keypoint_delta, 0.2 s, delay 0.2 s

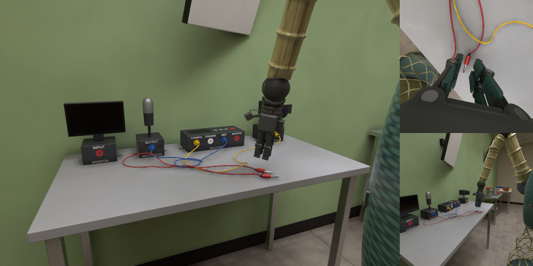R 228 287 807, -8 99 10, 47 -6 88, 26. Base. Camera 372, 0 26 97, 100 0 0

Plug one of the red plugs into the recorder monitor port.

R479544526515500479514504479 B500500500
